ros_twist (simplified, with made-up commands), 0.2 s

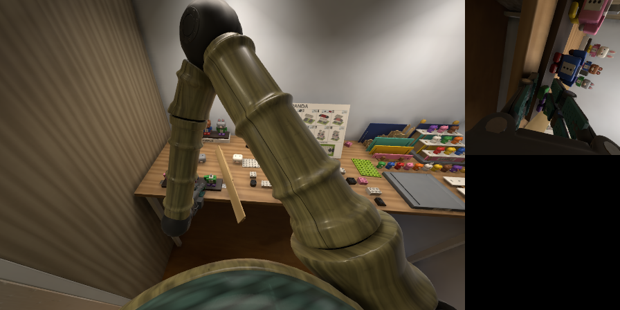R 581 4 792, 80 -33 -49, 46 -18 87, 26. Base. Head -16 41. Camera 131 -23 1377, 72 -21 -66, -28 -96 0

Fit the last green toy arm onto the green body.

twist: {linear: {x: 0.024, y: -0.008, z: 0.002}, angular: {x: 0.00, y: 0.00, z: 0.00}}
gripper: {position: 0.026}
cmd_vel: {linear: {x: 0.000, y: 0.000}, angular: {z: 0.00}}
head: {pan: 0.00, tilt: 0.00}
